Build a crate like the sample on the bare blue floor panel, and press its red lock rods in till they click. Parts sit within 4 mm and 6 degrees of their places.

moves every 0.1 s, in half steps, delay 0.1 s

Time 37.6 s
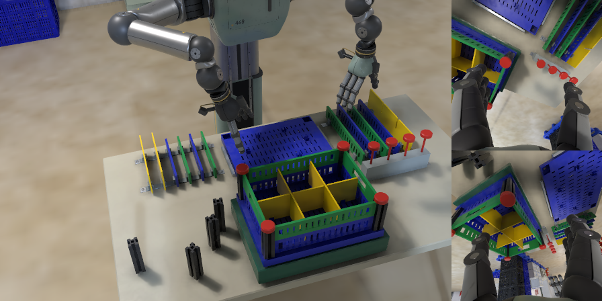C540 R498742551534594507507490599126t500425645i523574647m500574647r477574647e412667592 L595731581500600500578500562126t500576645i523426647m500426647r477426647e616639651

R464486487491478523500e539448498
R462484486492482521500e536450501
R462480484492486519500e532456502
R462478484495488517500e532458504
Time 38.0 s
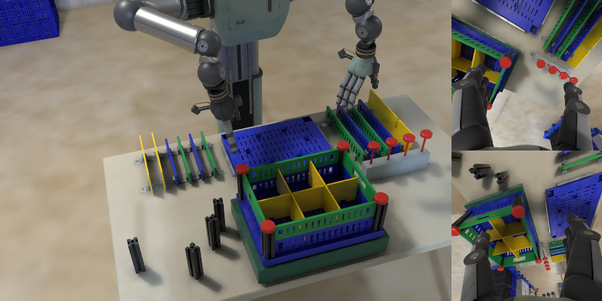C540 R489739547518598505493496600126t500425645i523574647m500574647r477574647e419656592 L595731581500600500578500562126t500576645i523426647m500426647r477426647e616639651

R464478487495488515500e530462504
R468478488495490515500e526468505
R472478488495492513500e524472505
R475480491496494509500e520478504
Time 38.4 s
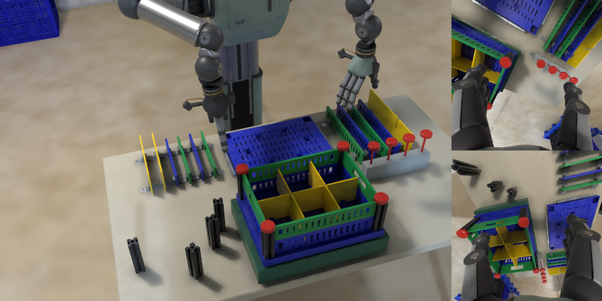C540 R481735544506600502485499599126t500425645i523574647m500574647r477574647e423648594 L595731581500600500578500562126t500576645i523426647m500426647r477426647e616639651

R479482494496496507500e515480505
R482486497496498507500
R488488498499498506500
R494494501
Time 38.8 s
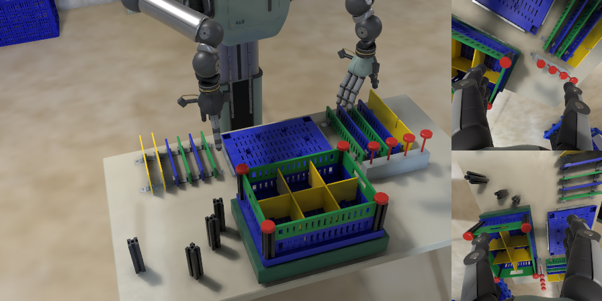C540 R476731541500600500482500598126t500425645i523574647m500574647r477574647e426643595 L595731581500600500578500562126t500576645i523426647m500426647r477426647e616639651

hold
R500498502
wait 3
Ri500506498r500506498
Ri500516492r500516492
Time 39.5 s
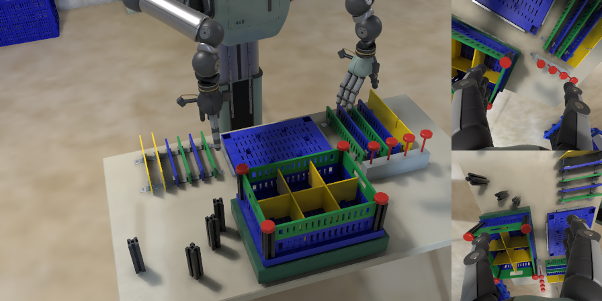C540 R476731541500600501482499598126t500425645i523574647m500574647r477574647e426643595 L595731581500600500578500562126t500576645i523426647m500426647r477426647e616639651

Ri500516491r500516491
Ri500522485r500522485
Ri500516489r500516489
Ri500512491r500512491
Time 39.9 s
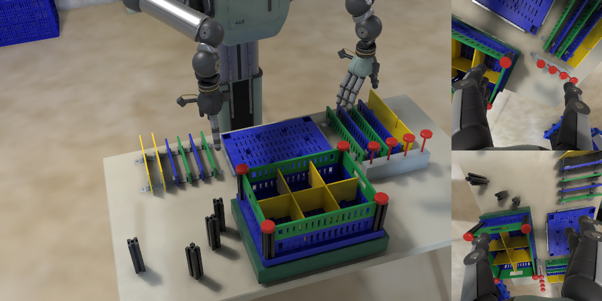C540 R476731541500600501482499598126t500424645i523595635m500574647r477595635e426643595 L595731581500600500578500562126t500576645i523426647m500426647r477426647e616639651

hold
Ri500501499r500501499
R500502502t500502500m500498500
R497520493t500506500m500495500
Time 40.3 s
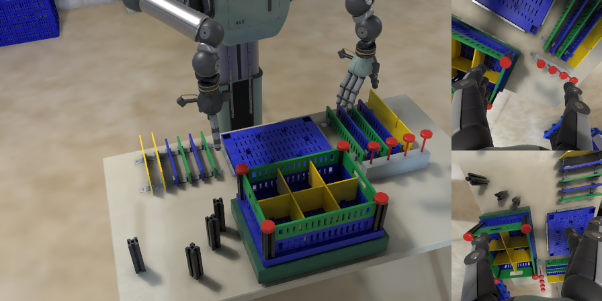C540 R476731541500600501482499598126t500424645i523601631m500574647r477601631e426643595 L595731581500600500578500562126t500576645i523426647m500426647r477426647e616639651

R495544483498500500500t500509500m500492500
R495570475t500510500m500490500
R492590468t500510500m500490500
R492602466t500508500m500489500e519570465
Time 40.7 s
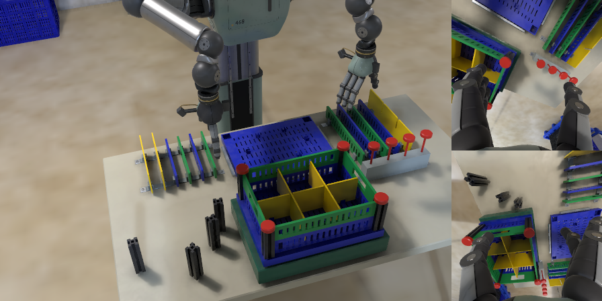C540 R475743537500600500482500598111t500434645i523601631m500563647r477601631e428651591 L595731581500600500578500562126t500576645i523426647m500426647r477426647e616639651

R492606470t500507499m500489499e517584465
R492610478t500506499m500489499e516584471
R495608485t500506500m500490500e515582476
R498594491t500507500m500495500e514576482
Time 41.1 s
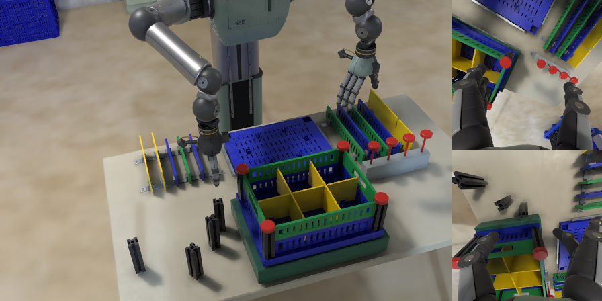C540 R474767530500600501481499598090t500442645i523601631m500550646r477601631e431668584 L595731581500600500578500562126t500576645i523426647m500426647r477426647e616639651

R499578496t500508500m500494500
R500560500t500509500m500496500
R500542500t500503500m500499500
R500520502t500510500i500500499m500480498r500500499
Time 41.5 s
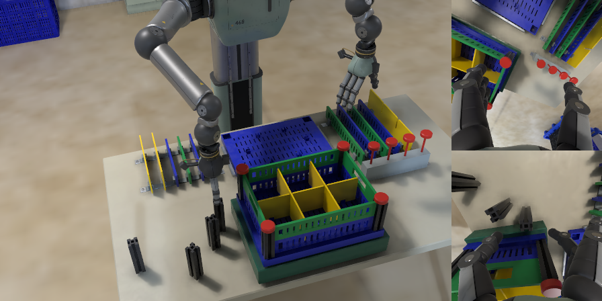C540 R473784529500600500481500598076t500450645i523601631m500544646r477601631e433678583 L595731581500600500578500562126t500576645i523426647m500426647r477426647e616639651

Rt500498500i500502498m500499500r500502498
Rt500501499
Rt500499500m500506501
R502502502m500496500
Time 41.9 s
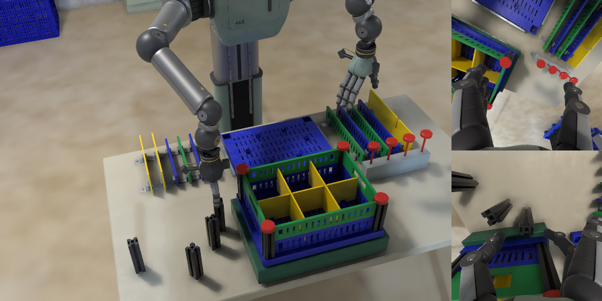C540 R473785528500600500481500598069t500452645i523600632m500539646r477600632e433678583 L595731581500600500578500562126t500576645i523426647m500426647r477426647e616639651

R505524503500502500500t500504500m500490500
R509546506t500508500m500488500
R507554505t500511500m500488500
R504546503t500512500m500488500
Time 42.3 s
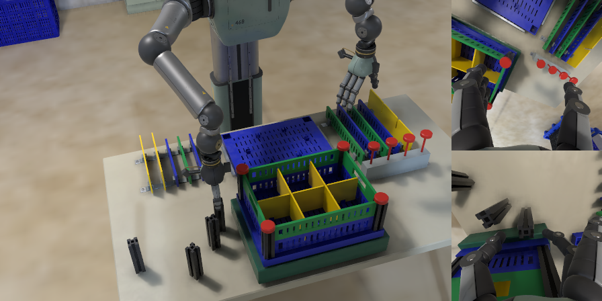C540 R475792529500600500482500598057t500456645i523600631m500531647r477600631e436684582 L595731581500600500578500562126t500576645i523426647m500426647r477426647e616639651

R500526502498502502500t500512500m500488500
Rt500512500m500495500
R499498504500500500500t500512500m500495500
Rt500512500m500496500
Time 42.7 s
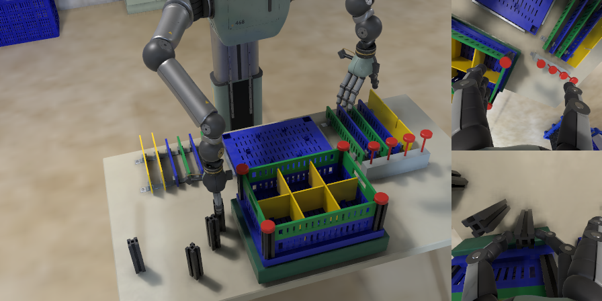C540 R475797529500600499483501599035t500468645i523600631m500520647r477600631e437686582 L595731581500600500578500562126t500576645i523426647m500426647r477426647e616639651

Rt500502499i500502498m500497499r500502498
Rt500505498i500500499m500487496r500500499
Rt500509496i500497502m500478491r500497502
Rt500514495i500495504m500476490r500495504
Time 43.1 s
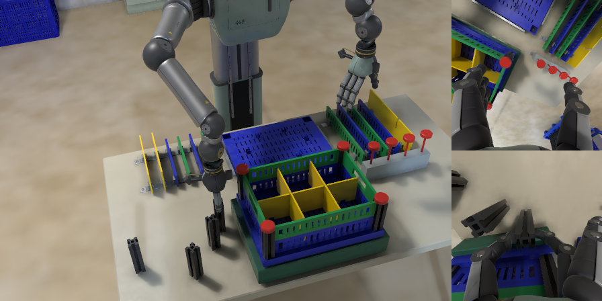C540 R475798529500600500483500598027t500473645i523598633m500518647r477598633e437686582 L595731581500600500578500562126t500576645i523426647m500426647r477426647e616639651

Ri500495504m500479490r500495504
Ri500496503m500481492r500496503
Rt500508498i500497502m500488496r500497502
Rt500507498m500490497
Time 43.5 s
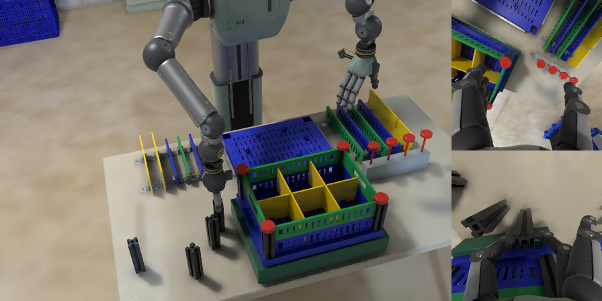C540 R475798529500600500483500598025t500474645i523591639m500517646r477591639e437686582 L595731581500600500578500562126t500576645i523426647m500426647r477426647e616639651

hold
Ri500498501r500498501
Ri500497502r500497502
R501492504
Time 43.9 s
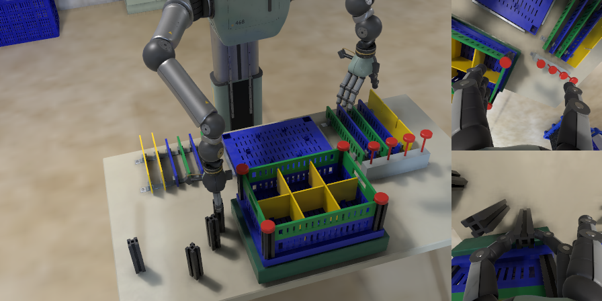C540 R475797529500600500483500598026t500474645i523588640m500518647r477588640e437686582 L595731581500600500578500562126t500576645i523426647m500426647r477426647e616639651

R501472504i500497502r500497502
R500448502i500499500r500499500
R500420502
R499398504i500499500m500488495r500499500
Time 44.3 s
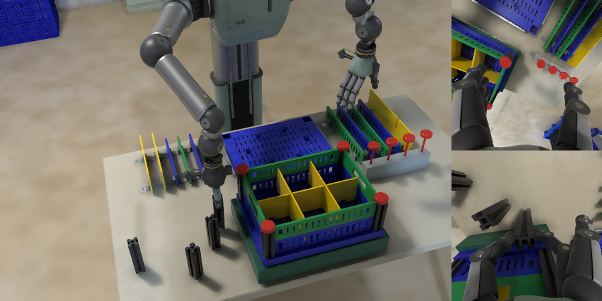C540 R475787529500600500483500598026t500474645i523585642m500518647r477585642e434680582 L595731581500600500578500562126t500576645i523426647m500426647r477426647e616639651

R501382504t500509498i500497502m500485495r500497502e492432509
R501376504t500511497i500495502m500483493r500495502
R501372504t500512496i500496502m500481492r500496502
R501374504t500514496m500479491
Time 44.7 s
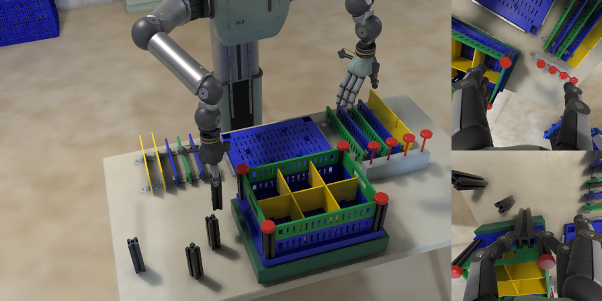C540 R475761529500600499483501599026t500474645i523581644m500517646r477581644e430665585 L595731581500600500578500562126t500576645i523426647m500426647r477426647e616639651

R503374507500502500500t500515495i500497501m500477490r500497501e511434516
R506376511500508500500e520422520
R514382521502524500500e526420525
R526398534502540500500e528428526
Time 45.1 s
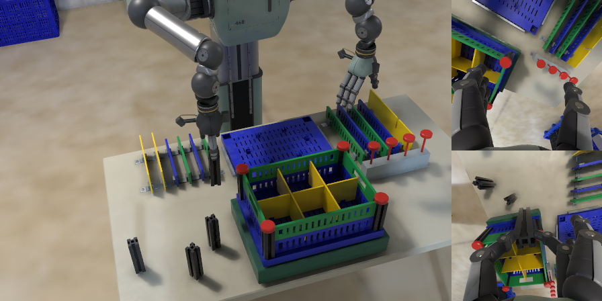C540 R476734531500600499492501600024t500474644i523578645m500516646r477578645e432648591 L595731581500600500578500562126t500576645i523426647m500426647r477426647e616639651

R532434543502550500500e518452520
R536468546502556500500e514472513
R538490546502560500500e509490504
R538500546500562500500e507492504
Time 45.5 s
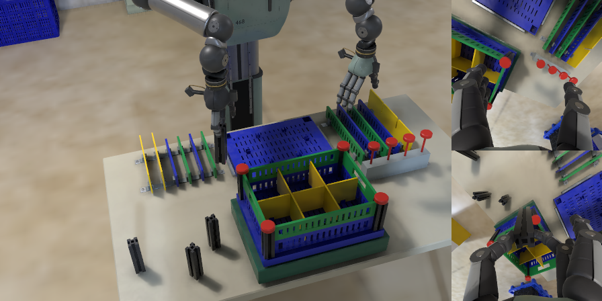C540 R483725539500600500527500596023t500475644i523578645m500516646r477578645e433641594 L595731581500600500578500562126t500576645i523426647m500426647r477426647e616639651

R538504546500560500500e508494502
R537502548502560498500e509500498
R537500548502560498500e510496500
R537502548500560500500e514494501
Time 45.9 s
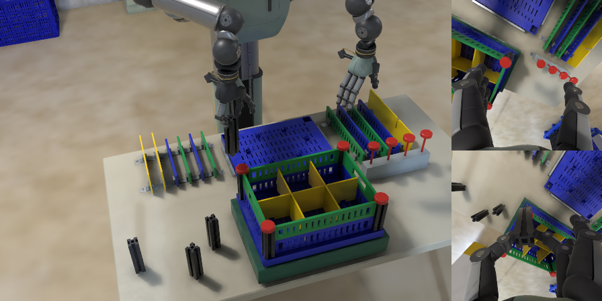C540 R492726549500600500571500571023t500475644i523578645m500516646r477578645e433639595 L595731581500600500578500562126t500576645i523426647m500426647r477426647e616639651

R539502549500562500500e515498497
R538504546502562498500e516496499
R538510546502560498500e521496498
R536522546500558500500e518510489
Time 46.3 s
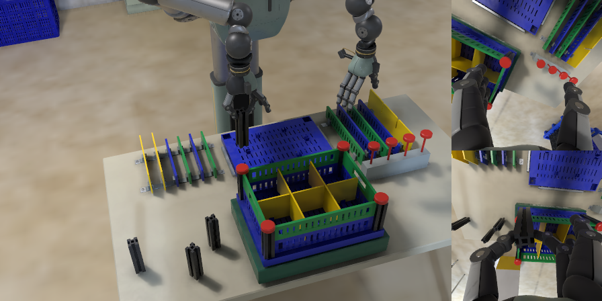C540 R501728559500600500595500532023t500475644i523578645m500516646r477578645e436638595 L595731581500600500578500562126t500576645i523426647m500426647r477426647e616639651

R534556543500556500500e519532477
R528586536502548498500e520550469
R518604524502532498500e517564465
R508602512500516498500e515568466
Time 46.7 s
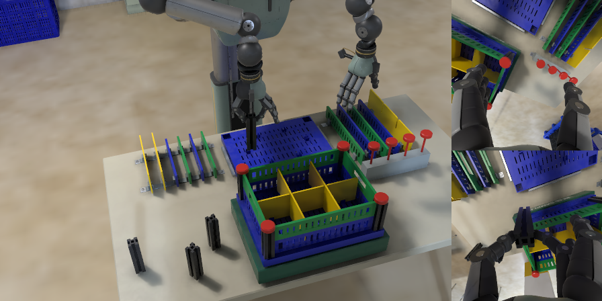C540 R507742566500600500600500500023t500475644i523578645m500516646r477578645e439644591 L595731581500600500578500562126t500576645i523426647m500426647r477426647e616639651

R501582506
R499552504
R499522504498500500500
R499504504
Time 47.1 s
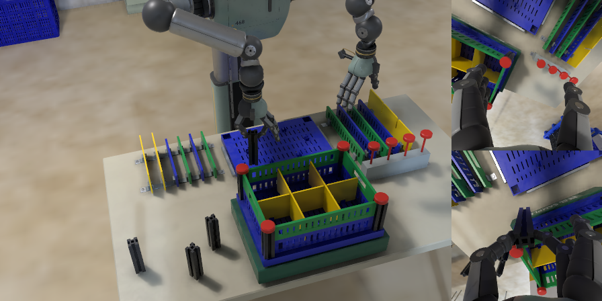C540 R507758567500600500600500495023t500475644i523578645m500516646r477578645e441655586 L595731581500600500578500562126t500576645i523426647m500426647r477426647e616639651

hold
hold
hold
hold
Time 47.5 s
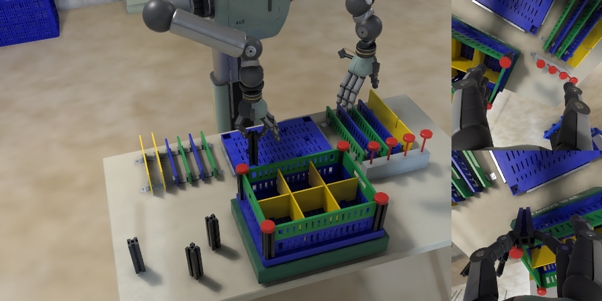C540 R507758567500600500600500496023t500475644i523578645m500516646r477578645e441655586 L595731581500600500578500562126t500576645i523426647m500426647r477426647e616639651

R498498500
hold
hold
hold
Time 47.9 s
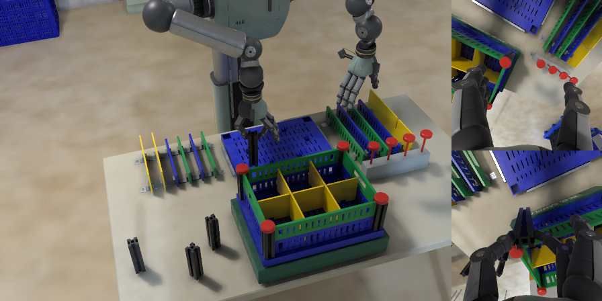C540 R507758567500600500600500496023t500475644i523578645m500516646r477578645e441655586 L595731581500600500578500562126t500576645i523426647m500426647r477426647e616639651

B499501505
B496504519
B492508537
B488511551
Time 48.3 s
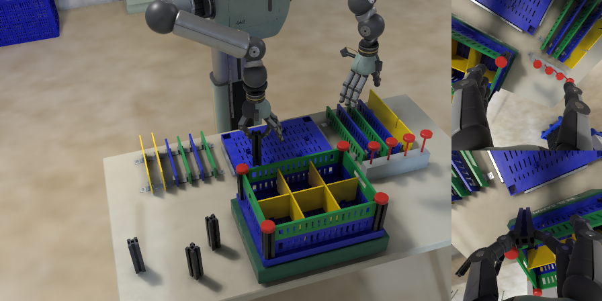C540 R512759568501600500600499499023t500475644i523578645m500516646r477578645e444655585 L599731585500600501576499565126t500576645i523426647m500426647r477426647e617639655

B486512559
B485513562
B486512558
B489510548
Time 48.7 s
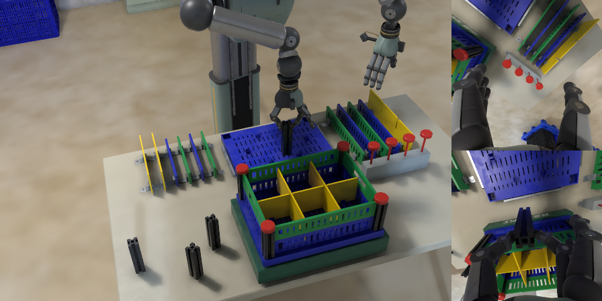C540 R543758583500600500598500519023t500475644i523578645m500516646r477578645e474655585 L625731617500600500562500579126t500576645i523426647m500426647r477426647e628639690

B493507533
B497503514
hold
hold
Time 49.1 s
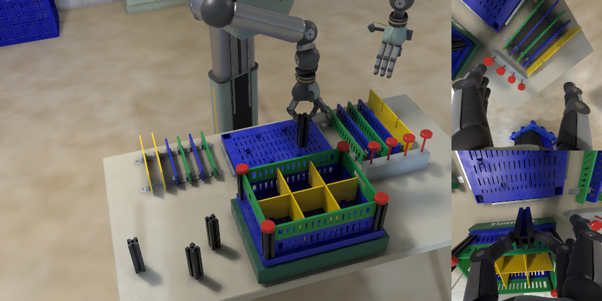C540 R551758588500600500597500525023t500475644i523578645m500516646r477578645e482655586 L631731627500600500557500582126t500576645i523426647m500426647r477426647e630639699

hold
hold
hold
hold
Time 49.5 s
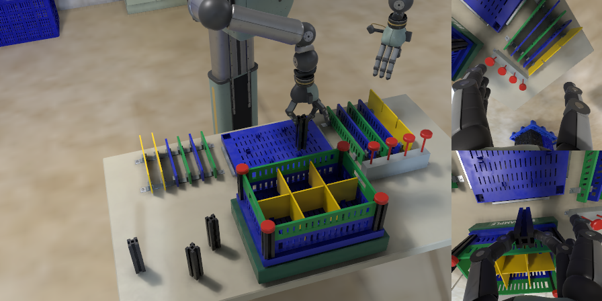C540 R550758586500600500597500525023t500475644i523578645m500516646r477578645e482655586 L630731625500600500557500582126t500576645i523426647m500426647r477426647e630639699

hold
hold
hold
R517510516
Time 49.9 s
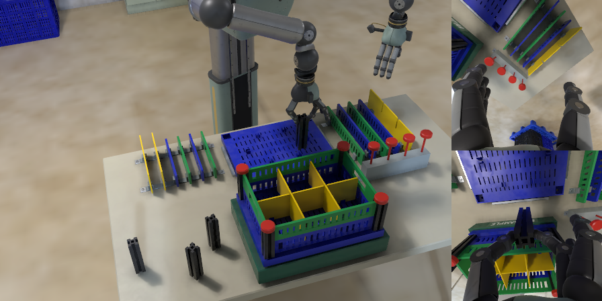C540 R551758587500600500597500525023t500475644i523578645m500516646r477578645e482655586 L631731626500600500557500582126t500576645i523426647m500426647r477426647e630639699

R542522533
R568536550498500500500
R586544560
R595554568498500500500e614538533
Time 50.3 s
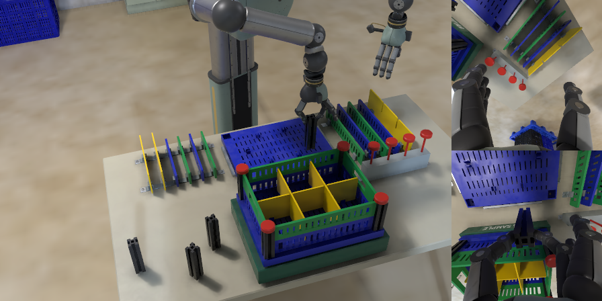C540 R562764594500600499597500525023t500475644i523578645m500516646r477578645e491659587 L630731626500600500557500582126t500576645i523426647m500426647r477426647e630639699

R593558565
R577566556
R555572541498500498500
R530566524
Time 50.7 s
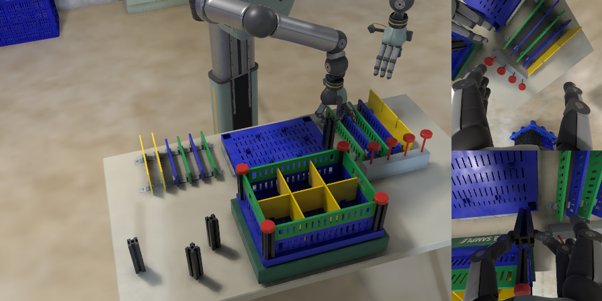C540 R581778607500600498597500525023t500475644i523578645m500516646r477578645e514668594 L631731626500600500557500582126t500576645i523426647m500426647r477426647e630639699

R508550510
R498526500
hold
hold
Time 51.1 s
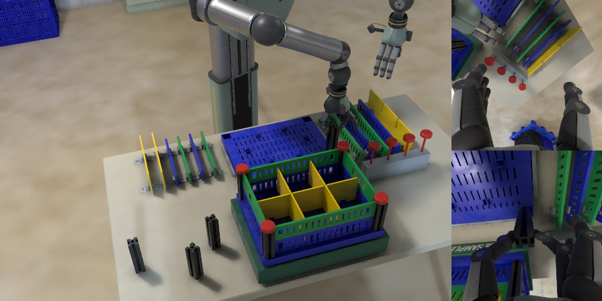C540 R583788609501600498597500525023t500475644i523578645m500516646r477578645e520677597 L631731626500600500557500582126t500576645i523426647m500426647r477426647e630639699

hold
R498498502
R499502504498500500500
R503504505
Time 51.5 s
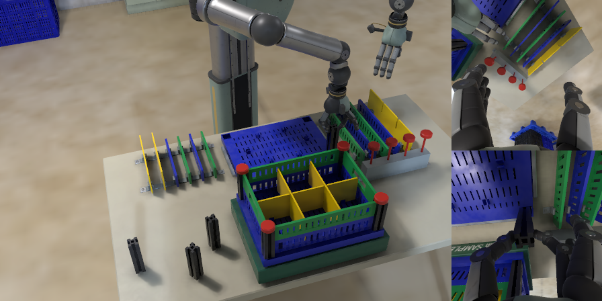C540 R584788609501600497597500525023t500475644i523578645m500516646r477578645e520677597 L631731626500600500557500582126t500576645i523426647m500426647r477426647e630639699

R503506505498500500500
R503506505498498500500
R502508502
R498508502498500500500e505502503
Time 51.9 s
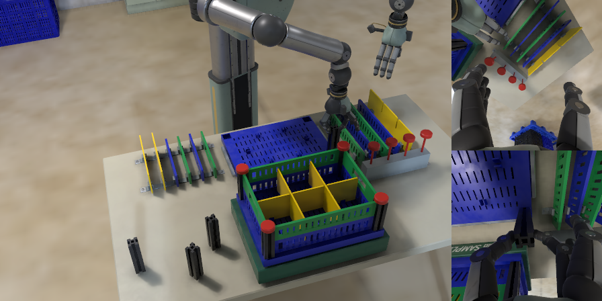C540 R585790610501600496597500526023t500475644i523578645m500516646r477578645e522679598 L631731626500600500557500582126t500576645i523426647m500426647r477426647e630639699

R496508501e507502505
R496510501
R498498502
hold
